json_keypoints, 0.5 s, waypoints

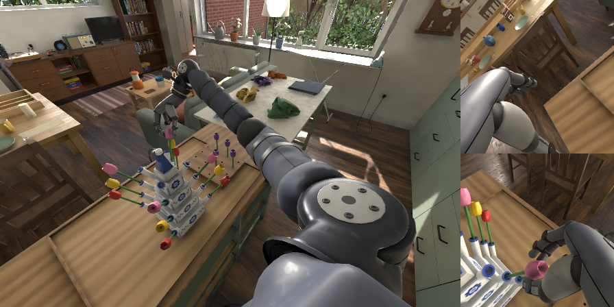R 629 -272 326, -44 33 -83, 82 53 -21, 29, tips 15 23 125, 24 67 125, 6 67 126, -10 42 56, -22 42 51. L 534 295 454, 0 0 -100, -100 0 0, 96, tips 15 12 123, 21 -106 124, 4 -106 125, -13 -107 122, -28 -104 102. Base. Head -46 43. Camera 108 -59 703, 51 -52 -68, -72 -70 0
{"right": {"points": [681.7, -312.4, 426.0, 609.4, -285.2, 331.0, 649.1, -259.3, 320.6], "thumb": [15.0, 23.5, 124.7], "index": [24.0, 67.2, 125.3], "middle": [6.1, 66.9, 126.1], "ring": [-9.8, 42.4, 56.0], "little": [-21.9, 41.7, 51.1]}, "left": {"points": [533.9, 295.2, 574.0, 476.0, 295.1, 454.0, 592.0, 295.1, 454.1], "thumb": [15.1, 12.0, 123.1], "index": [21.1, -105.7, 124.2], "middle": [4.0, -106.2, 125.3], "ring": [-12.5, -106.9, 121.5], "little": [-28.1, -104.4, 102.2]}, "base": [0.0, 0.0, 0.000], "head": [-0.800, 0.751]}

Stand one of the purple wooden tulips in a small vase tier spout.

{"right": {"points": [696.9, -337.3, 440.7, 620.6, -320.0, 343.7, 674.9, -282.6, 331.0], "thumb": [15.0, 15.8, 124.7], "index": [24.1, 76.6, 125.3], "middle": [6.1, 77.8, 125.6], "ring": [-9.7, 41.0, 64.2], "little": [-21.0, 39.1, 57.6]}, "left": {"points": [533.8, 295.0, 574.1, 475.9, 295.0, 454.0, 591.9, 295.0, 454.1]}, "base": [0.2, 0.0, 0.000], "head": [-0.798, 0.751]}
